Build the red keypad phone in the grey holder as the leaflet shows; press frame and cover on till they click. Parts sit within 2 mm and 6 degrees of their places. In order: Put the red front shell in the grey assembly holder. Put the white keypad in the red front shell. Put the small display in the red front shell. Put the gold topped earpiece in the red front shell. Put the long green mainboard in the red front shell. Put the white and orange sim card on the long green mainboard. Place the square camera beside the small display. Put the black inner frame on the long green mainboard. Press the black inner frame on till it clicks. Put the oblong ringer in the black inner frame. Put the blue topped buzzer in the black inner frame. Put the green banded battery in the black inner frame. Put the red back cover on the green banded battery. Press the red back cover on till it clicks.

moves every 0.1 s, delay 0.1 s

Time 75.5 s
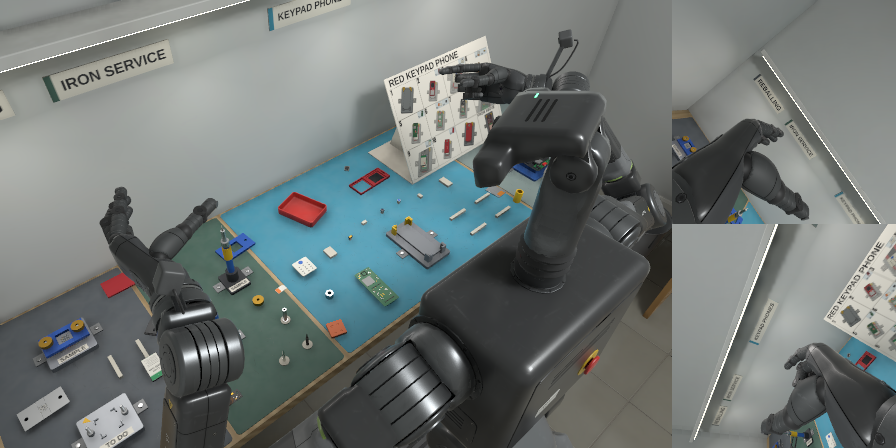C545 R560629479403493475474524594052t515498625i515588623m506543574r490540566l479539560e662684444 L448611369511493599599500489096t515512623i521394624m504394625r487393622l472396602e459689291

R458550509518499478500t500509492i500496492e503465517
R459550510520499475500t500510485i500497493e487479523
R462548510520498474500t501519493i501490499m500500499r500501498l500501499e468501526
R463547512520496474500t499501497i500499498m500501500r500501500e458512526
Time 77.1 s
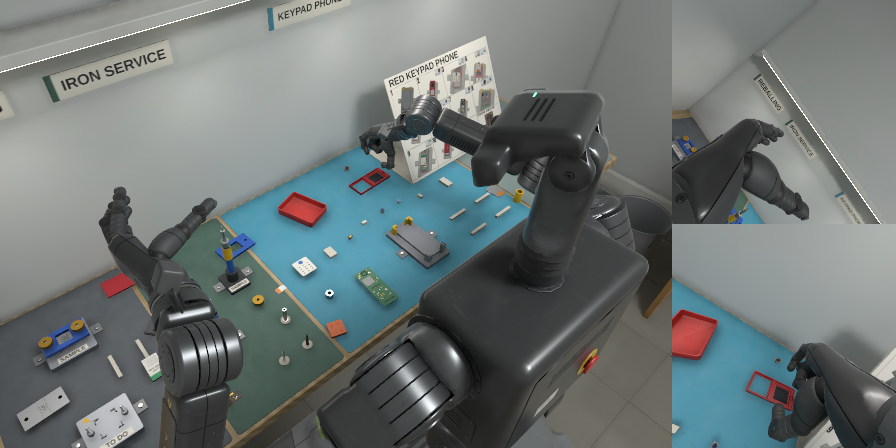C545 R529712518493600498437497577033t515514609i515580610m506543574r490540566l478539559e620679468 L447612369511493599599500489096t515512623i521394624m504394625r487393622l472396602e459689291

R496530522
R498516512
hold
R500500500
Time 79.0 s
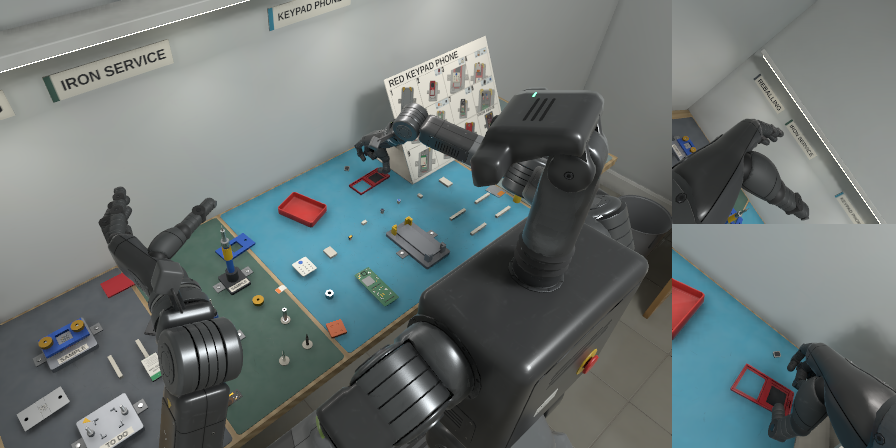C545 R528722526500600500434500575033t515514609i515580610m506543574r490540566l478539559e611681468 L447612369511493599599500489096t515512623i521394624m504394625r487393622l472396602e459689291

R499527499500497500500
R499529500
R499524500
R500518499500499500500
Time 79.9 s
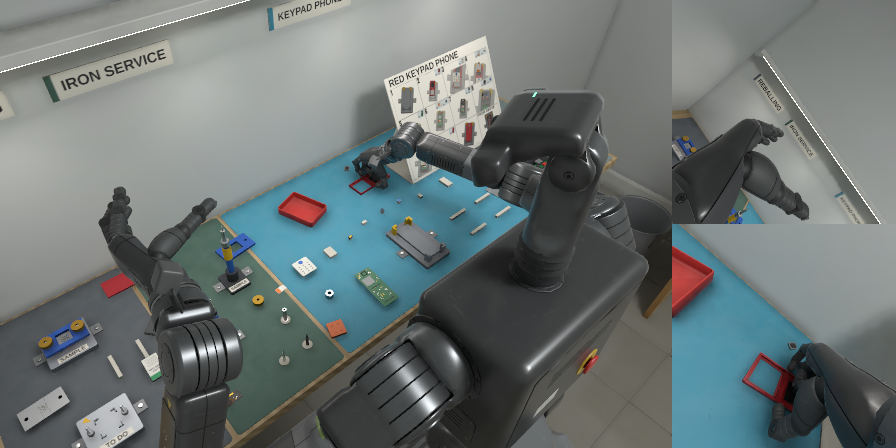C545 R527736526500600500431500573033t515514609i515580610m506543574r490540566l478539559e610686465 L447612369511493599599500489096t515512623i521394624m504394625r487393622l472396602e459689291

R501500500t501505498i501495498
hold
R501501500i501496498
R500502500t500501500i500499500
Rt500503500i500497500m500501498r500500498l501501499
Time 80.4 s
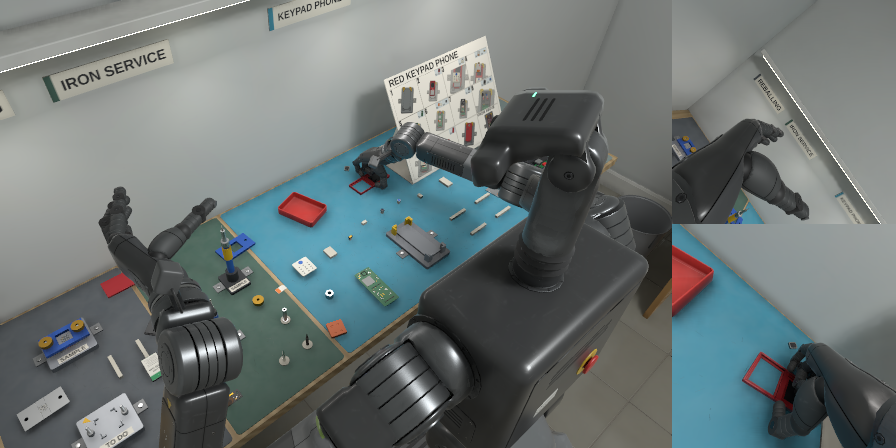C545 R527736526500600500432500573029t516516607i516577608m506543574r490540566l478539559e610686465 L447612369511493599599500489096t515512623i521394624m504394625r487393622l472396602e459689291

Rt500507500i500494499m500500497r500500497l501501497
R501501500i501494499m500500497r500500497
Rt501507499m500500497r500500497l501500497
Rt501507498i501493498m500500497r500500497
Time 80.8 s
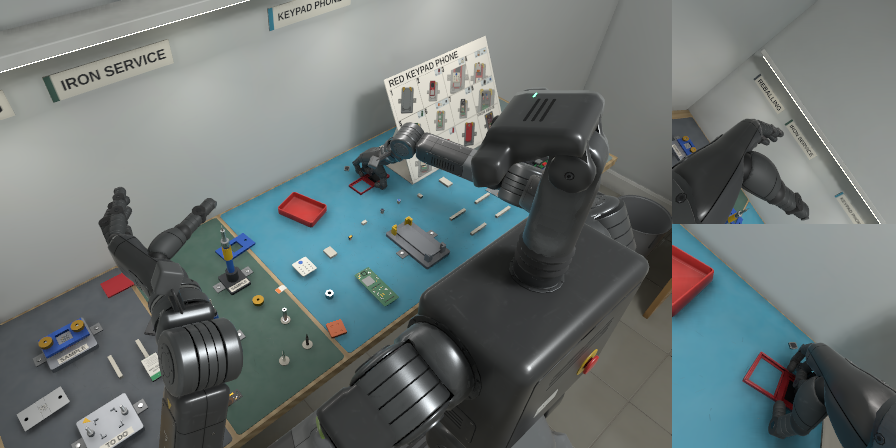C545 R527737526500600500432500573028t515517608i516577608m506543571r490540563l479540556e609686465 L447612369511493599599500489096t515512623i521394624m504394625r487393622l472396602e459689291

Rm500500497r500500497l500500498
R501499500m500500497r500500497l500500498
R501494500
R501486500i501493498m500500497r500501497l500501498e503492504
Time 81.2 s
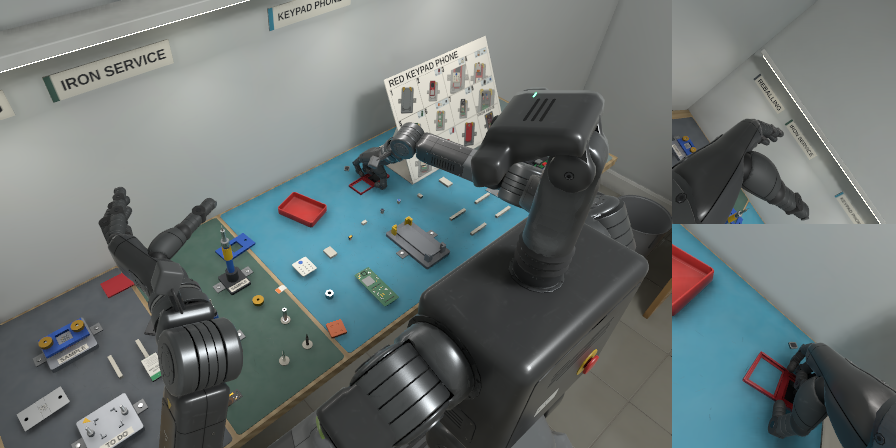C545 R527736526500600500431500573028t516517607i516577608m506544567r490540559l479540554e609686465 L447612369511493599599500489096t515512623i521394624m504394625r487393622l472396602e459689291

R500477500
R500473500
R500475500m500501498r499501499l500501499
R501481500
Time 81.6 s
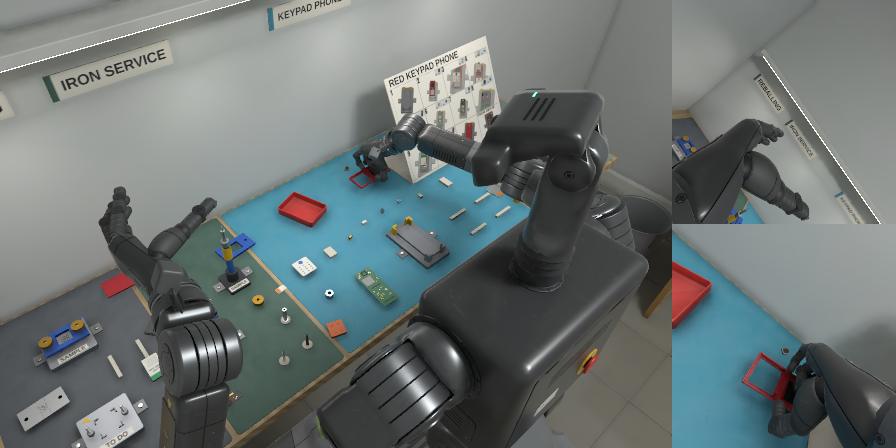C545 R527729526500600500432500573028t516517607i516577608m506544564r490541557l479541552e611683467 L447612369511493599599500489096t515512623i521394624m504394625r487393622l472396602e459689291

hold
R501497500r500502499
hold
hold
R503487494500498500500
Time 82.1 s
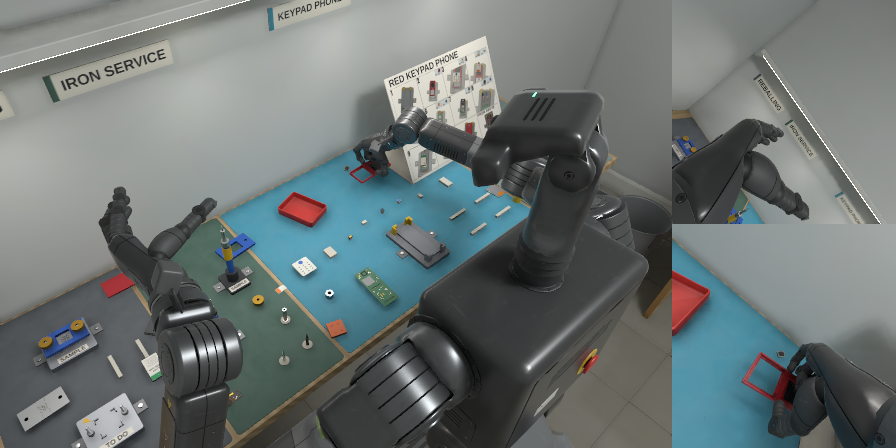C545 R527725526500600500432500573028t516517607i516577608m506545563r490543556l478541551e611681467 L447612369511493599599500489096t515512623i521394624m504394625r487393622l472396602e459689291

R506475487501495500500
R511464477506486502500
R516465467511478505500
R520470461517473507500
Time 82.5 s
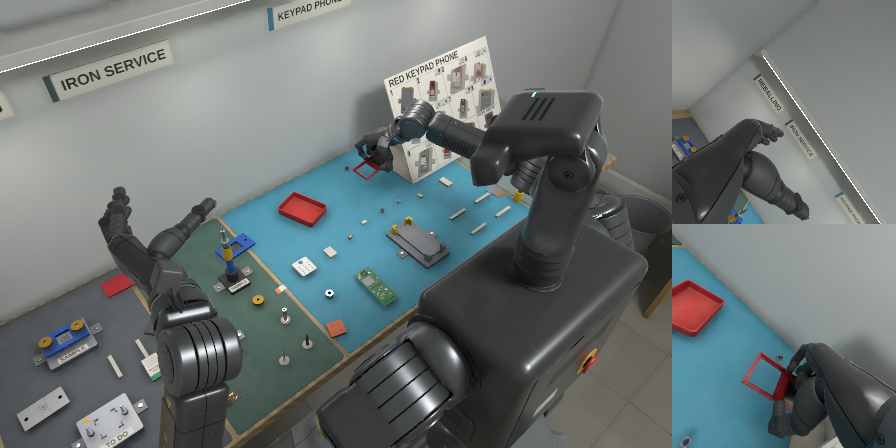C545 R529716520499600505424496564028t516517607i516577608m506545563r490543556l478541551e616680468 L447612369511493599599500489096t515512623i521394624m504394625r487393622l472396602e459689291

R521479459521472508500
R521487457523470506500
R521493455522469503500
R521496453515466496500
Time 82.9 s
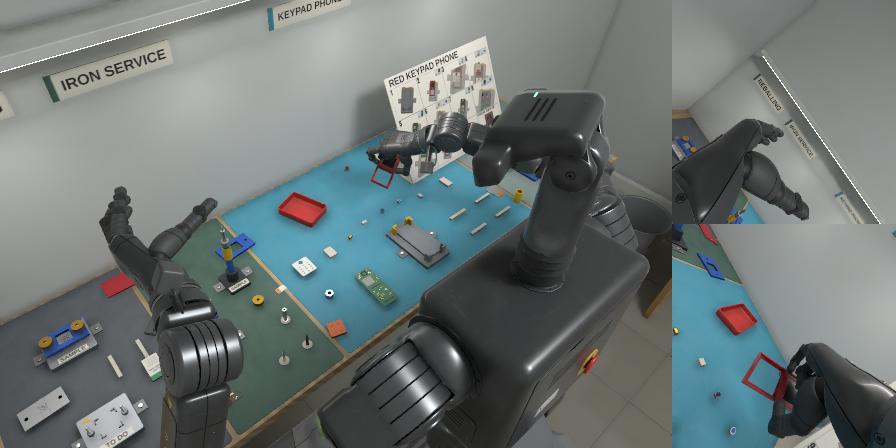C545 R537708505484594529407476527028t516517607i516577608m506545563r490543556l478541551e639677463 L447611369511493599599500489096t515512623i521394624m504394625r487393622l472396602e459689291

R522499452508464489500
R520501456498466484500
R518504460490469481500
R515506464484471480500
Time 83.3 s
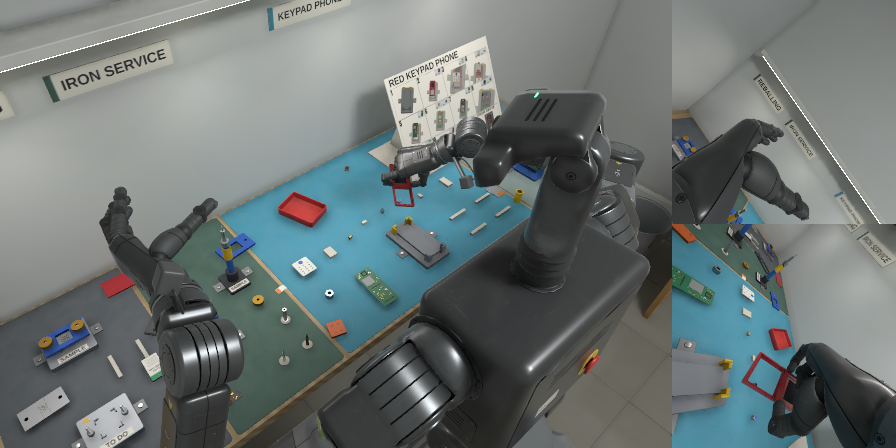C545 R545708487484594529402489482028t516517607i516577608m506545563r490543556l478541551e650669461 L448611369511493599599500489096t515512623i521394624m504394625r487393622l472396602e459689291

R514510465482472480500
R515519465483473483500
R515527466486474487500
R512530473491481493500e492509501
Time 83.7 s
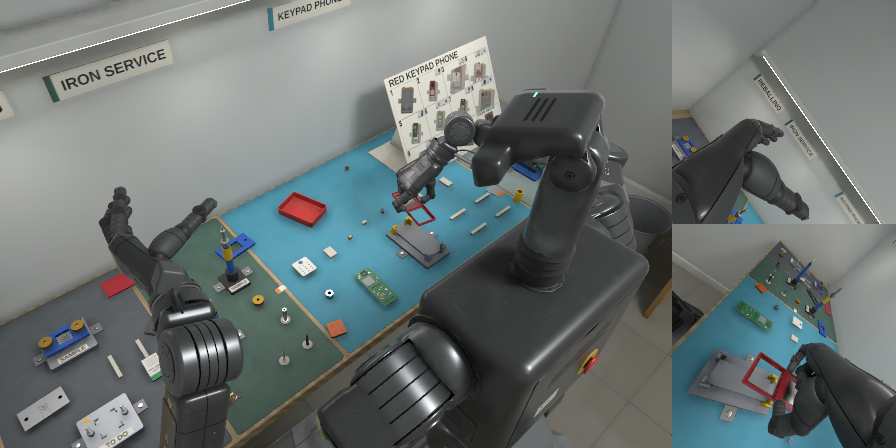C545 R551713472502600505415504448028t516517607i516577608m506545563r490543556l478541551e643670464 L447612369511493599599500489096t515512623i521394624m504394625r487393622l472396602e459689291

R508527481496490497500
R504516491
R502507497500499500500
hold
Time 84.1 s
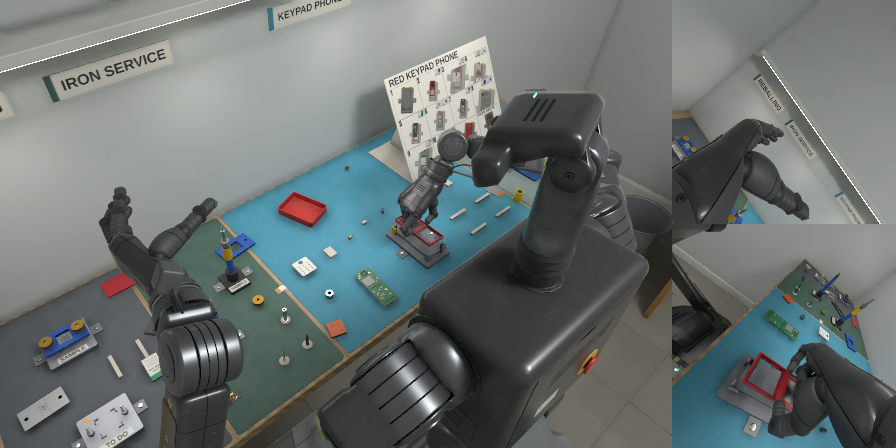C545 R554722465506600500422505437028t516517607i516577608m506545563r490543556l478541551e642673464 L447611369511493599599500489096t515512623i521394624m504394625r487393622l472396602e459689291

hold
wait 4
R499500500
hold
hold
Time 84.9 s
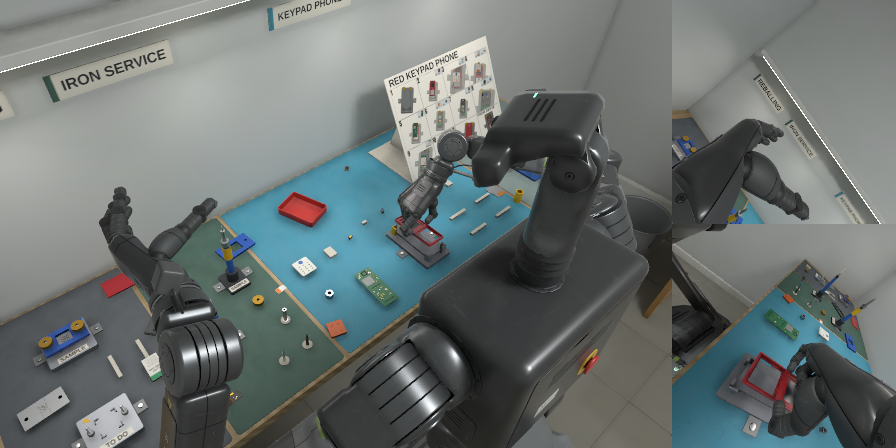C545 R554723465505600501423504437028t516517607i516577608m506545563r490543556l478541551e642673464 L447612369511493599599500489096t515512623i521394624m504394625r487393622l472396602e459689291

hold
hold
Rt499507498
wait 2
R501504500
R502509499501500500500
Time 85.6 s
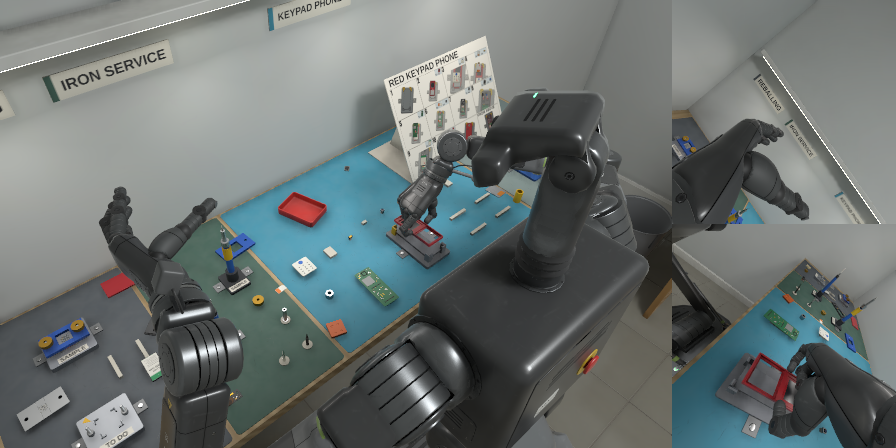C545 R554723465505600501423504437028t515517607i516577608m506545563r490543556l478541551e642673464 L447612369511493599599500489096t515512623i521394624m504394625r487393622l472396602e459689291

R502514499501499500500
R502515499
R501516500501499501500
R500515499
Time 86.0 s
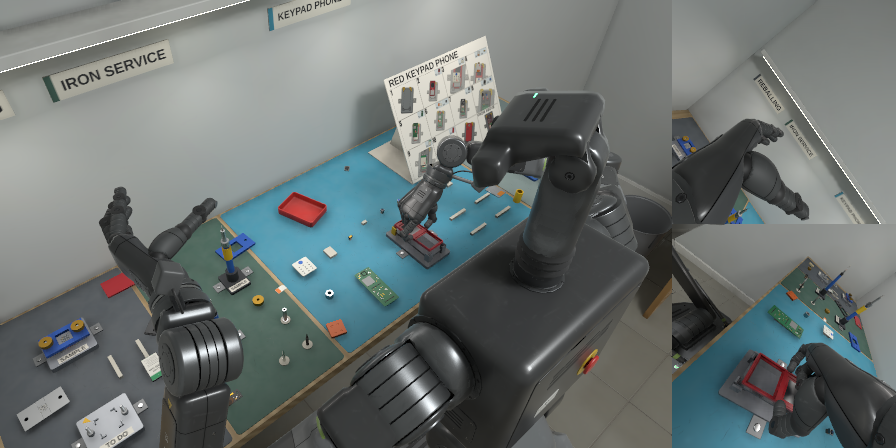C545 R554727465505600501423505436028t515517607i516577608m506545563r490543556l478541551e642675463 L447612369511493599599500489096t515512623i521394624m504394625r487393622l472396602e459689291

R500512499
R500510500
hold
hold
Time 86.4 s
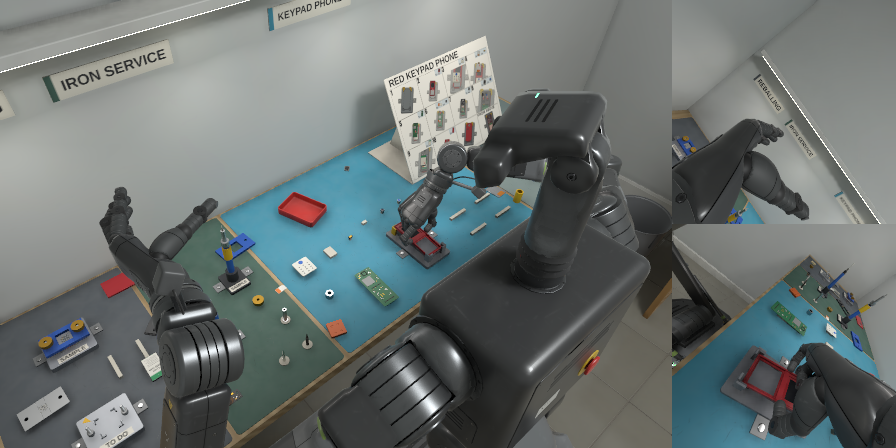C545 R554730465504600503423505436028t516517606i516577607m506545563r490543556l478541551e643676462 L448611368511493599599501489096t515512623i521394624m504394625r487393622l472396602e459689291

R500509500499500499500
hold
hold
R500503500500500500500
R500499500
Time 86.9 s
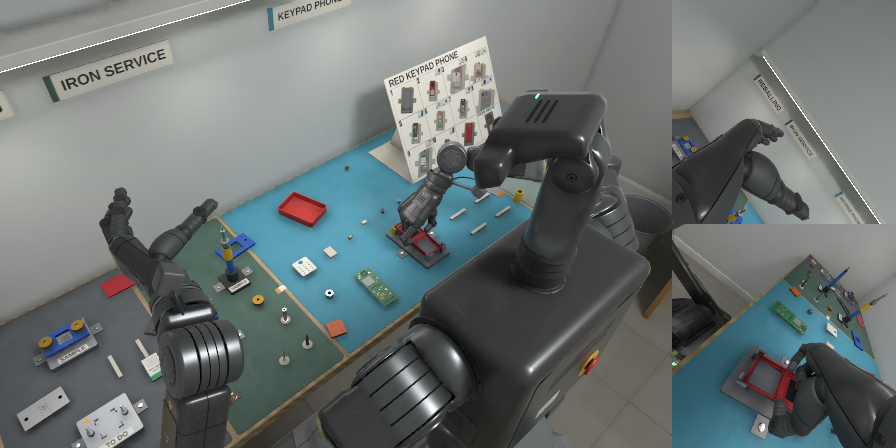C545 R554730465505600503423506436028t516518606i516577607m506545563r490543556l478541551e642676462 L448611368511493599599500489096t515512623i521394624m504394625r487393622l472396602e459689291

R500497500500502498500
R500496500501503497500
Rt501507498
R501497500
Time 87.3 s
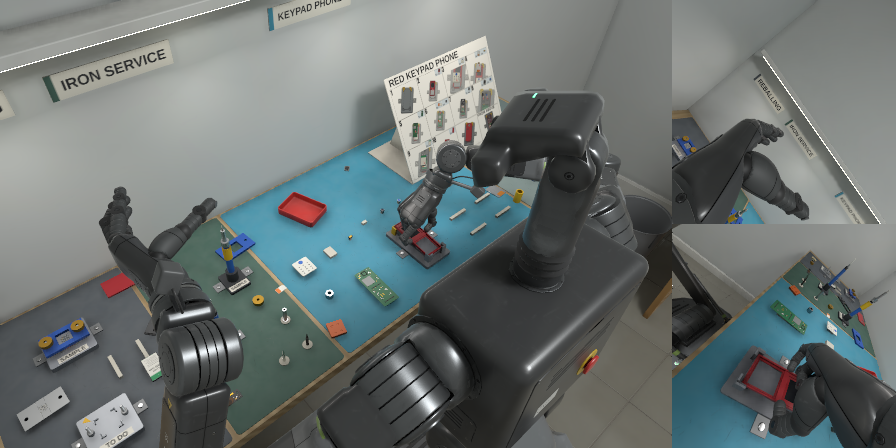C545 R555730465507600504422508438028t515518607i516577607m506545563r490543556l478541551e642675463 L447612369511493599599500489096t515512623i521394624m504394625r487393622l472396602e459689291

hold
hold
hold
R501500499500501499500
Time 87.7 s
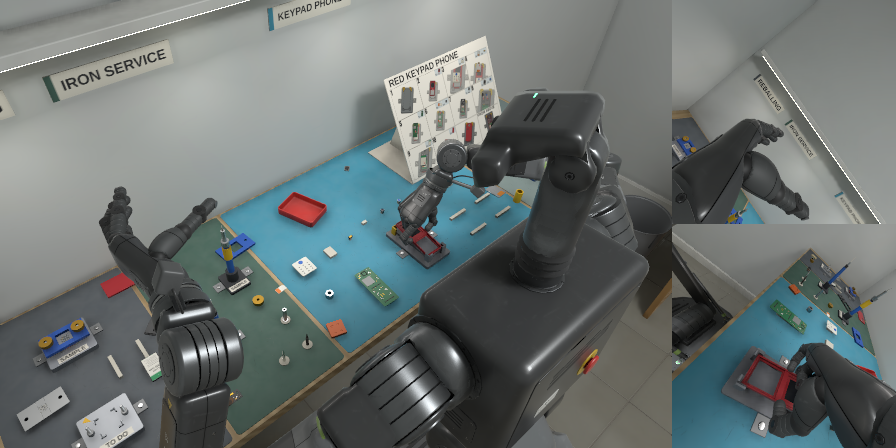C545 R555729465507600504422509438028t516518607i516577607m506545563r490543556l478541551e642675463 L447611369511493599599500489096t515512623i521394624m504394625r487393622l472396602e459689291

R502500498501502498500
R501499498501501498500
R501499499
hold
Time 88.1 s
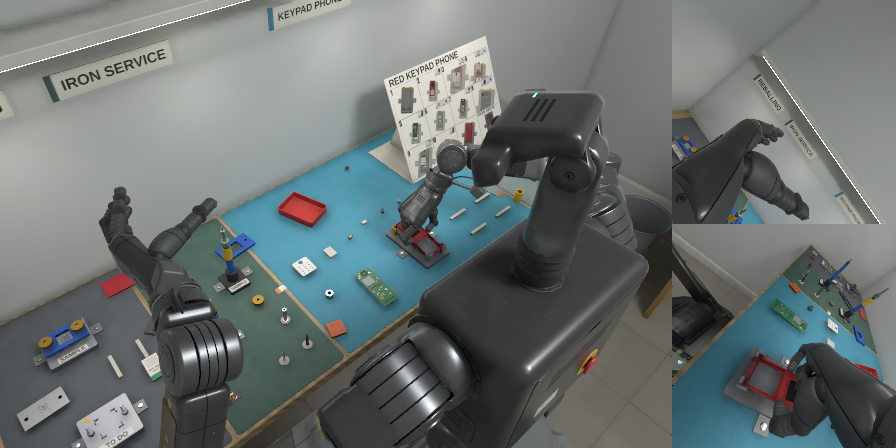C545 R555729465509599505421511439028t516518607i516577608m506545563r490543556l478541551e643675463 L447612369511493599599500489096t515512623i521394624m504394625r487393622l472396602e459689291

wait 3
R501500500
hold
hold
R501501500500500499500
R501502500499500499500
R501503500498500498500
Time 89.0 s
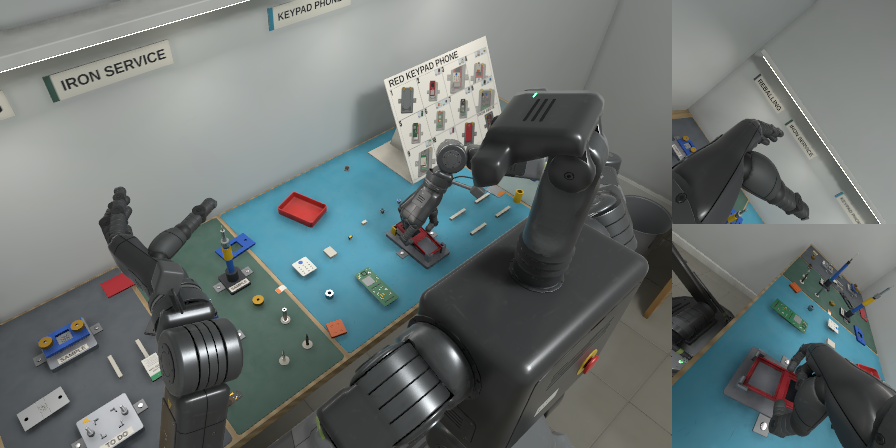C545 R555729465510599505421511439028t516518607i516577608m506545563r490543556l478541551e642675463 L447612369511493599599500489096t515512623i521394624m504394625r487393622l472396602e459689291

R501503499498500498500
R501503499498500498500
R501503500498500499500
R501503500498500499500
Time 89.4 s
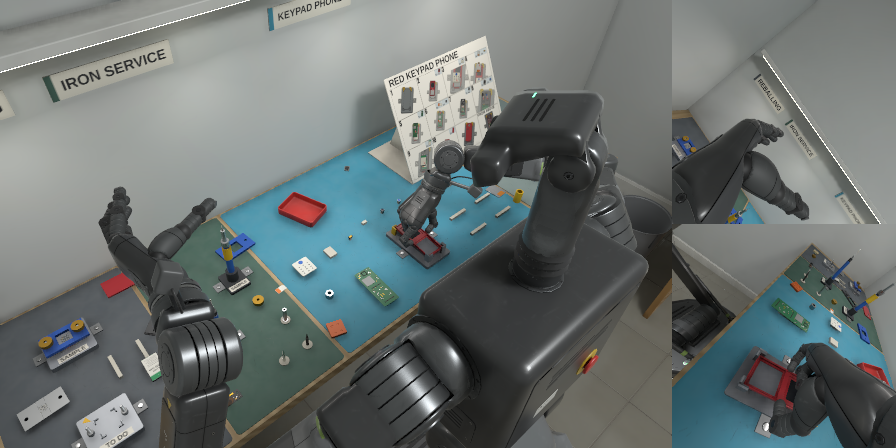C545 R555731465512599503421512439028t516518607i516578608m506545563r490543556l478541551e641676463 L447612369511493599599500489096t515512623i521394624m504394625r487393622l472396602e459689291

R501503500498500499500
hold
R500501500499500499500
hold
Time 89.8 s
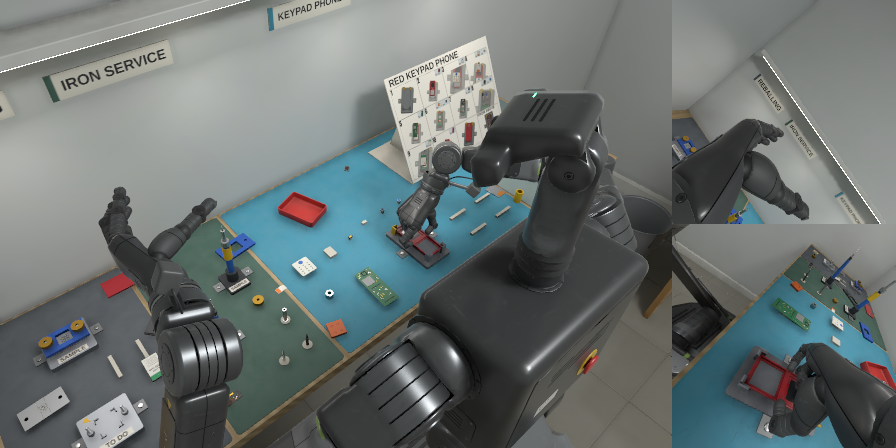C545 R556732465514599500422511439028t516518607i516578608m506545563r490543556l478541551e640676463 L447612369511493599599500489096t515512623i521394624m504394625r487393622l472396602e459689291

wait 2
R501500500t500503499i500496499
Rt500501500i500499500
Rt500499500i500501500
Rt500498501i500502502
Rt500497501i500502503
Rt499497502i499502504
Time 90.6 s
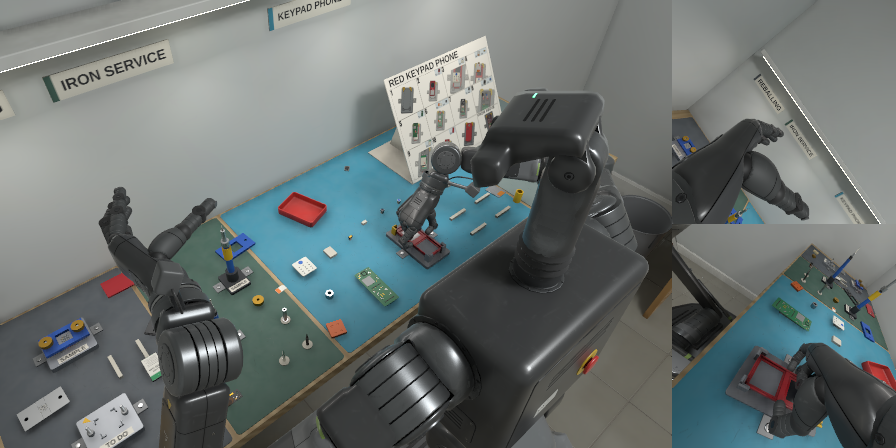C545 R556732465514599500422511439030t516517607i516579608m506545563r490543556l478541551e640677463 L447612369511493599599500489096t515512623i521394624m504394625r487393622l472396602e459689291

hold
Rt499498503m500499502r500499502l500499502
R499494501t500498501i500500499m500499506r500498504l500499503
R498484502m500499507r500499503
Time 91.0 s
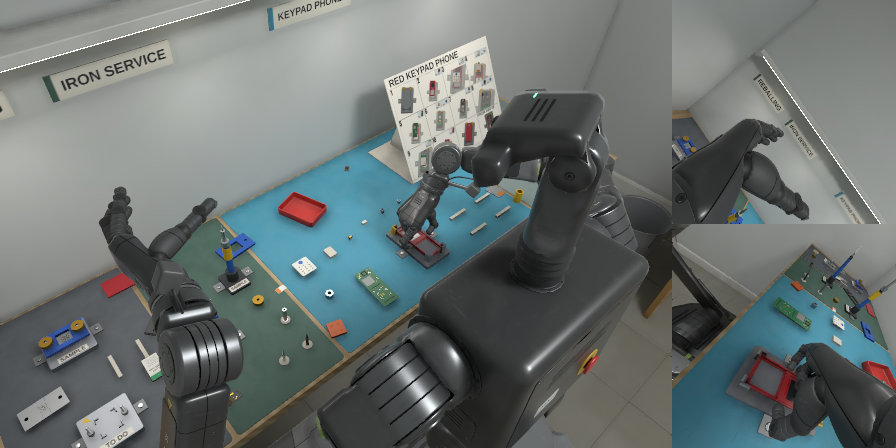C545 R556732465514599500422511439034t515514610i515581612m506544564r490542557l478541552e640677463 L447612369511493599599500489096t515512623i521394624m504394625r487393622l472396602e459689291

R496475505m500500506r500499506l501499505
R494472508m500500505
R494478508m500500504r500499505l501499504
R496488505l500500502
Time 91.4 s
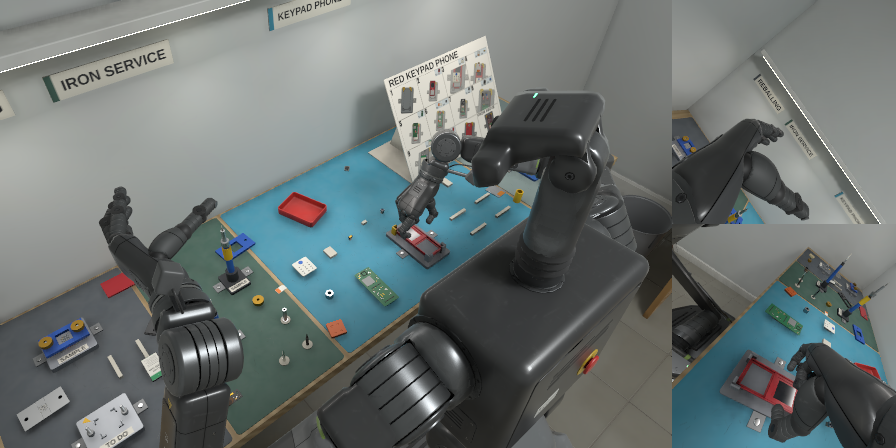C545 R554723467514599500422511439034t515513610i515581611m506543572r490541563l479539557e639675465 L447611369511493599599500489096t515512623i521394624m504394625r487393622l472396602e459689291

hold
Rr500500501l500500501
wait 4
R494489498t500501500i500498500
R486477496501500501500t500504500i500496499m500500499r500500499l500500499
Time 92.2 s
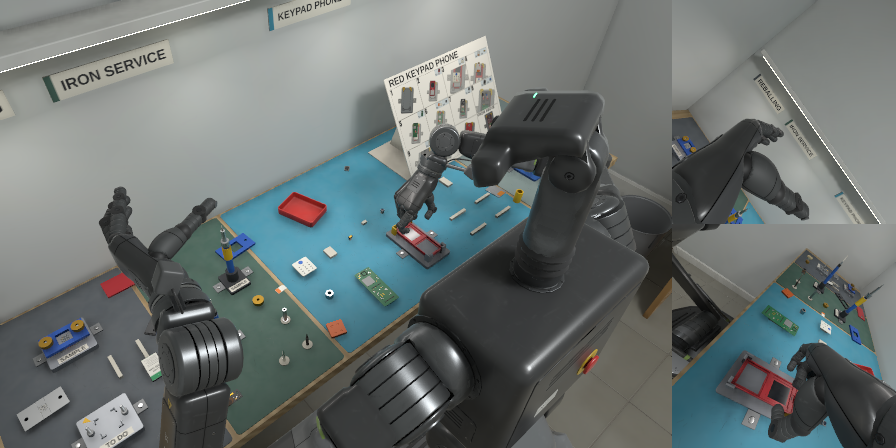C545 R553721468514599500422511439034t515513610i515581611m506543574r490540566l478539560e637674465 L447612369511493599599500489096t515512623i521394624m504394625r487393622l472396602e459689291

R471468491505499506500t501502498i501498497m500500501r500499500l501500500
R460469486509499511500t500501500i500499500m500501500r500499500e481496507
R453477482514499518500t500503500i500497500m500500498r500500499l500500499
R451487481516498523500t500500499i500500499m500501500r500501500l500500501
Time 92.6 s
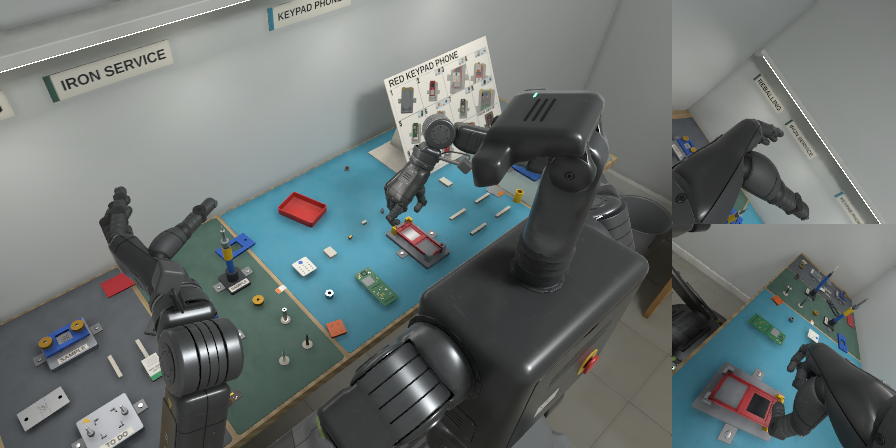C545 R543712465507600506421509439031t516515609i516578609m506543574r490540566l479539559e632673468 L447611369511493599599500489096t515512623i521394624m504394625r487393622l472396602e459689291

R448494481513498525500t501503498i501497498m500500499r500501499l500500499
R443497481509498523500t501505498i501495498m500500497r500500497l501500497
R438500481500498513500t501506499i501494499r500500497l501500497
R434503482492499501500t500497499i500503499m500500502r500500502l500500502
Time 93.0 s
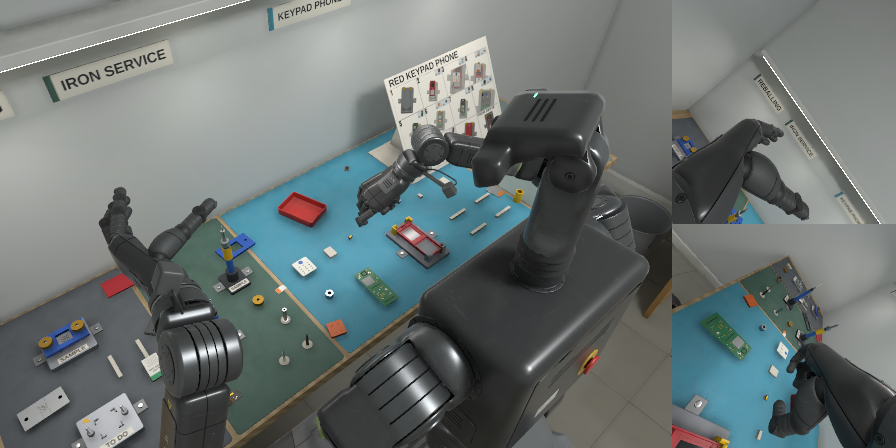C545 R522708459478595523422497438026t516519608i516575608m506544572r490540564l479539558e625678468 L447612369511493599599500489096t515512623i521394624m504394625r487393622l472396602e459689291

R433508485486500487500m500500504r500500502l500500502
R435515485484500480500i499505500r500500502l500500502
R443525485487499481500r500500501
R455533487491499487500
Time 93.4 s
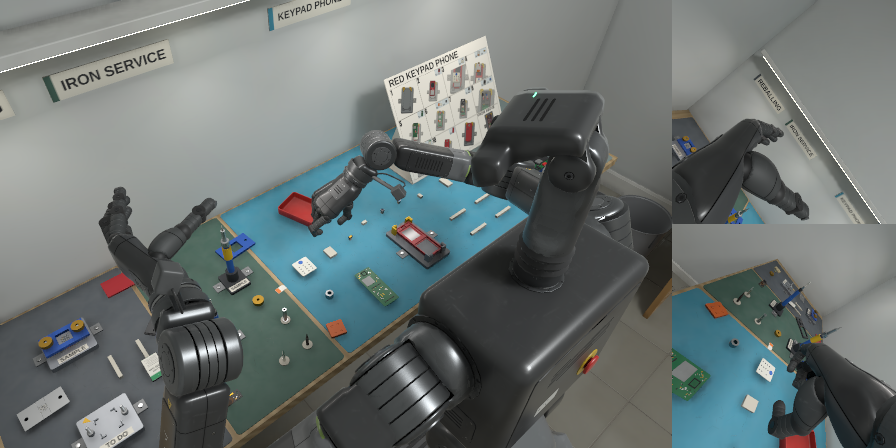C545 R496711452488599508422496438029t516516607i516577607m506544574r490540565l479539559e594681466 L447612369511493599599500489096t515512623i521394624m504394625r487393622l472396602e459689291

R470534491496500493500
R483529495
R494518498
hold
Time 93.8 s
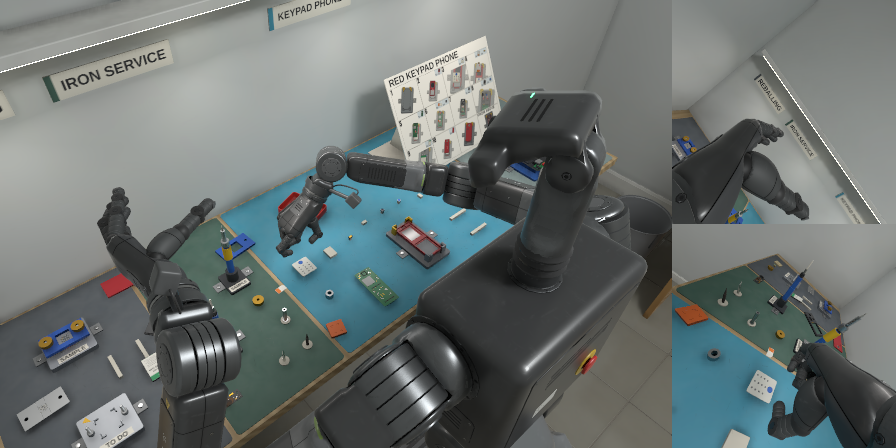C545 R482723447501600500422501438030t516516607i516578607m506544574r490540566l479539559e575682459 L447612369511493599599500489096t515512623i521394624m504394625r487393622l472396602e459688291

hold
hold
hold
hold
hold
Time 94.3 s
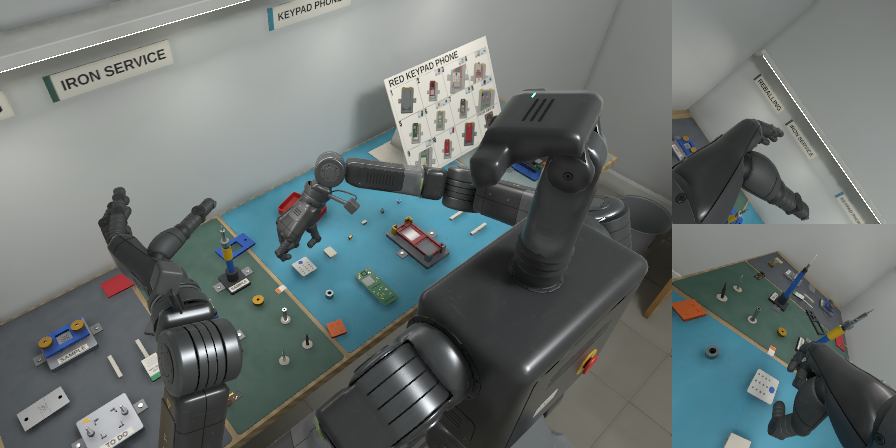C545 R482725447501600500422501438030t516516607i516578607m506544574r490540566l479539559e575683458 L447612369511493599599500489096t515512623i521394624m504394625r487393622l472396602e459689291

hold
hold
R501498501
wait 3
R503505497500499501500e502500501
R505511494
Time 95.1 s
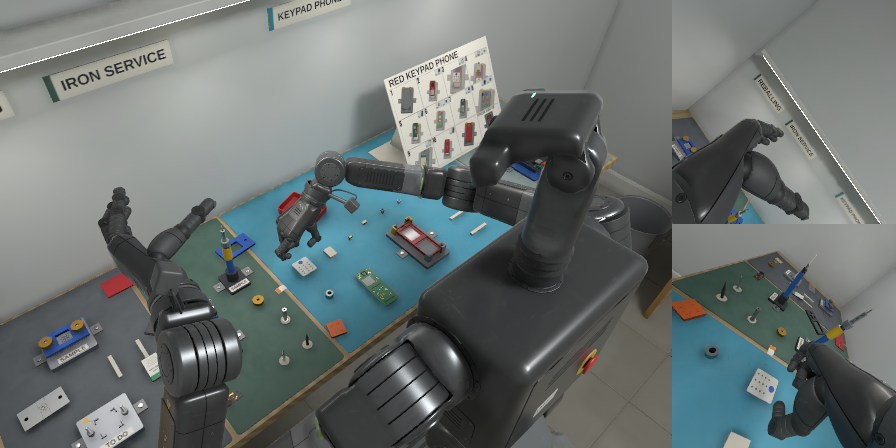C545 R482725448501600500422500438030t516516607i516578607m506544574r490540566l479539559e575683459 L447612369511493599599500489096t515512623i521394624m504394625r487393622l472396602e459689291

R507517492500498500500
R508520491
R506518494500499500500
R503513498
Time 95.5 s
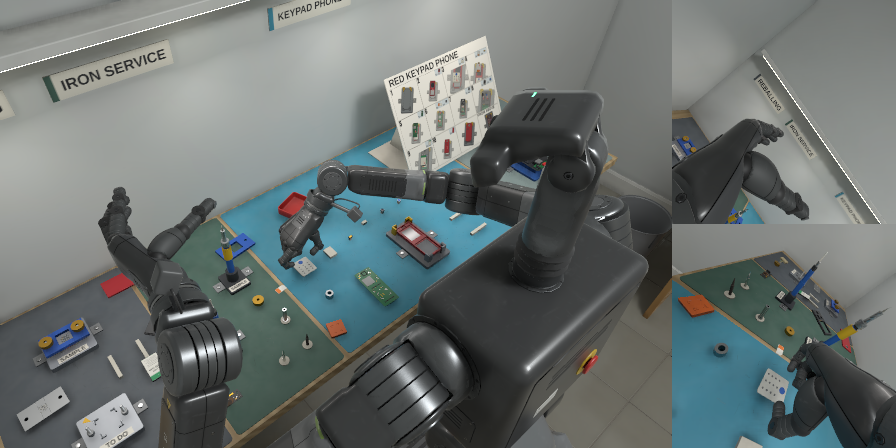C545 R484731445500600500423500436030t516516607i516578607m506544574r490540566l479539559e577685458 L447612369511493599599500489096t515512623i521394624m504394625r487393622l472396602e459689291

R501507500
hold
hold
hold
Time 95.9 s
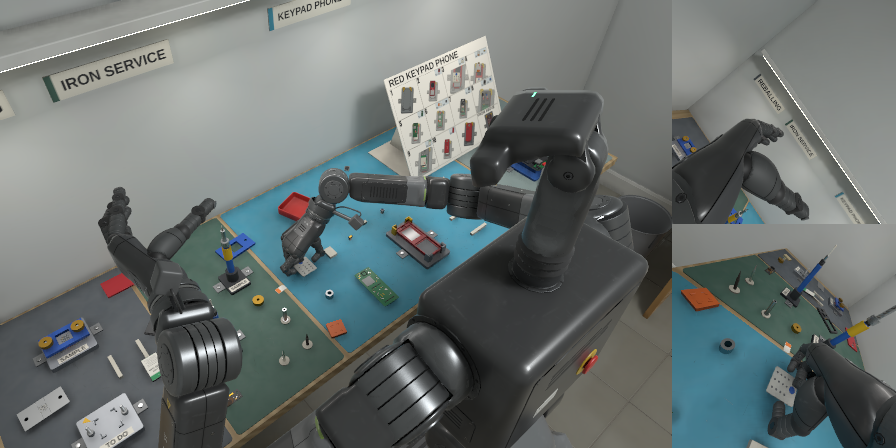C545 R484735444500600500423500436030t516516607i516578607m506544574r490540566l479539559e578687457 L447612369511493599599500489096t515512623i521394624m504394625r487393622l472396602e459689291

Rt501505499i501495500
hold
Rt500505500i500495500
Rt500503500i500495500
Rt500499500i500499500
Rt500501499i500497499m500500498r500500499l500500499
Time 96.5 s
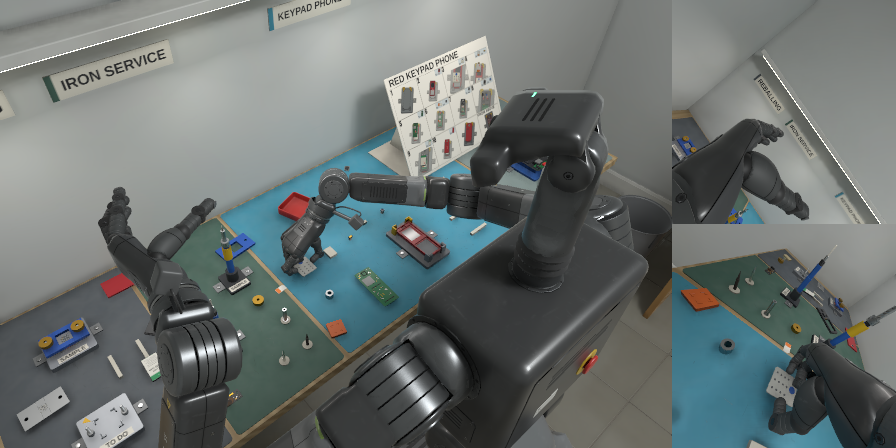C545 R484735444500600500423500436023t516520607i516573608m506544574r490540566l479539559e578687457 L447612369511493599599500489096t515512623i521394624m504394625r487393622l472396602e459689291

R501498500t500502499m500500497r500500497l500500497
R501494500t500504499i500496499m500500497
R501488500t500505499i501495499m500500497r500500497l501500497
R501483501t500505499i501494498m500500497r500500497
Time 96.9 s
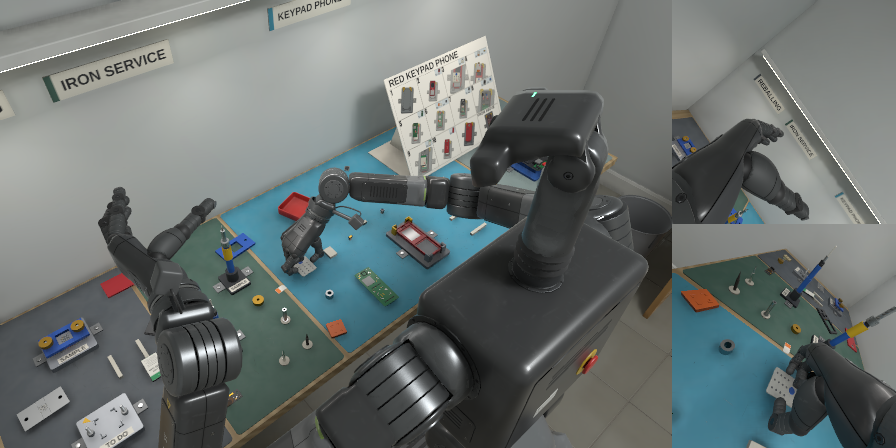C545 R484734444500600500423500436023t517520606i517573608m506544572r490540563l479539557e578687457 L447612369511493599599500489096t515512623i521394624m504394625r487393622l472396602e459689291

R501481501t500506499i501493498m500500497l501501498
R501481500m500500497r500500497l500501498
R501486500
R501492500m500500497r500501497l500500498
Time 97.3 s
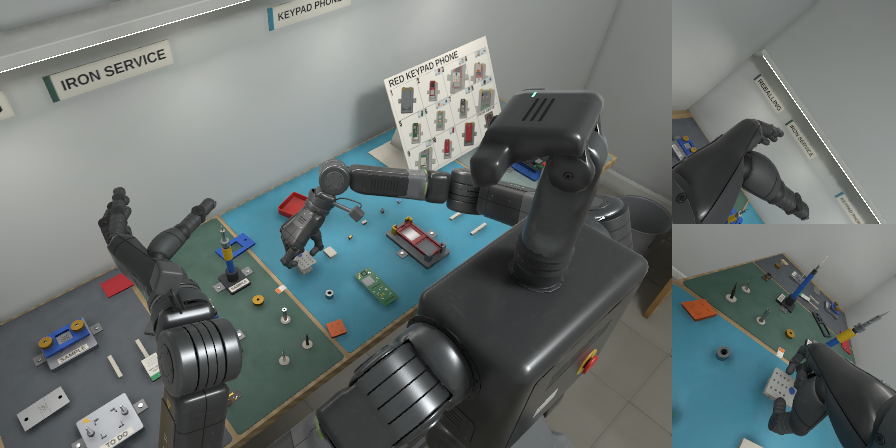C545 R484728444500600500423500436023t517520607i517572608m506544568r491540560l479540554e578684459 L447612369511493599599500489096t515512623i521394624m504394625r487393622l472396602e459689291

hold
Rm500500497l500501498
Rm500501498r499501499
R502497500
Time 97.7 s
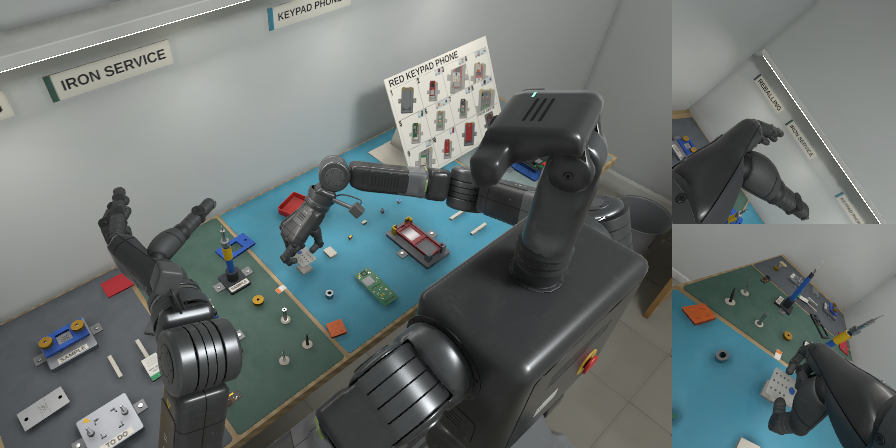C545 R484726444500600500423500436023t516520607i517572608m506544564r491541557l479541552e577684459 L447612369511493599599500489096t515512623i521394624m504394625r487393622l472396602e459689291

R507487501
R515475503500500501500m500500499r500501499l500501499
R530464506502500506500
R544461509504500512500
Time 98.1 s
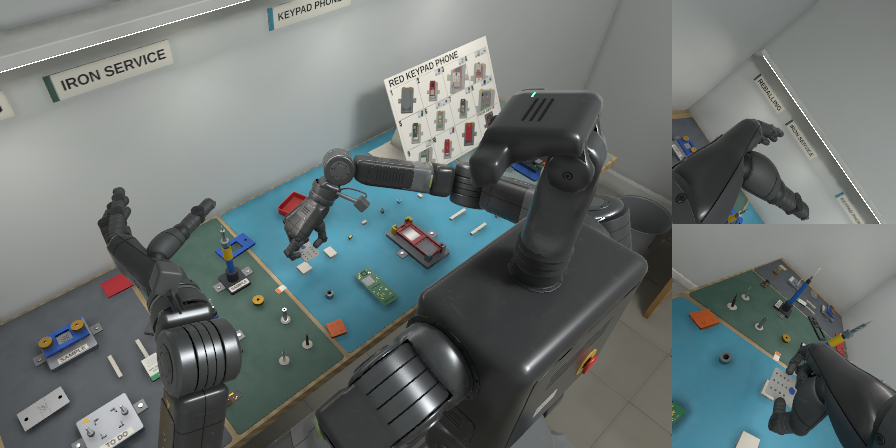C545 R487720445499600501423500436023t516520607i517572608m506545563r490542556l478542551e580682461 L447612369511493599599500489096t515512623i521394624m504394625r487393622l472396602e459689291

R559467511509500519500e580499520
R569478512512500523500
R573489512513500520500
R573495512511500513500
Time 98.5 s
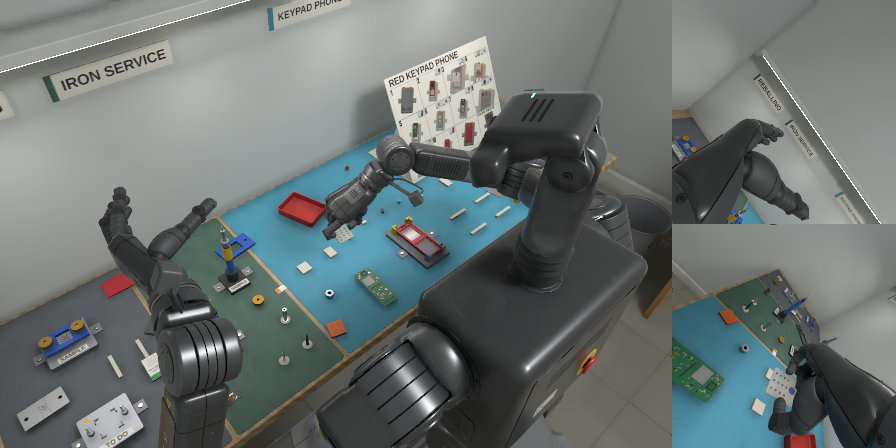C545 R509709449474596514424489436023t516520607i517572608m506545562r490542556l478542550e608682467 L447612369511493599599500489096t515512623i521394624m504394625r487393622l472396602e459689291

R570499513503499499500
R567502516494499486500
R563507518486499477500
R558515518482500475500
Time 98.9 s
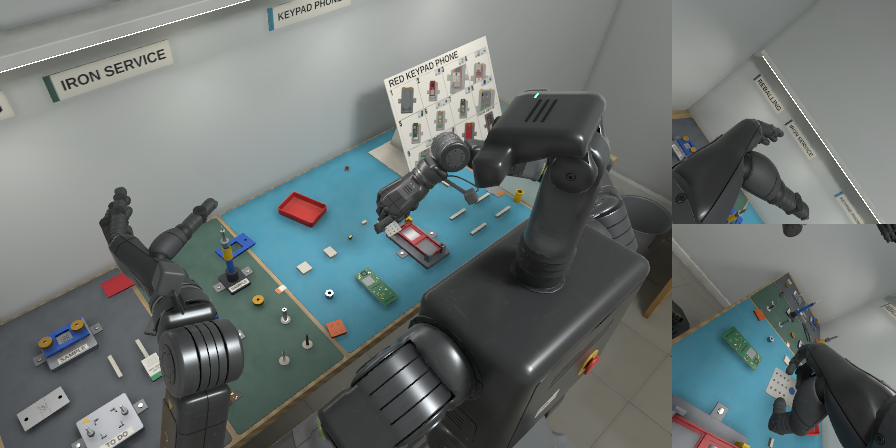C545 R536708454478596515425493435023t516520607i517572608m506545562r490542556l478542550e638676464 L447611368511493599599501489096t515512623i521394624m504394625r487393622l472396602e459689291

R550529516482500480500
R541540512486499486500
R529542508
R518535505497500497500
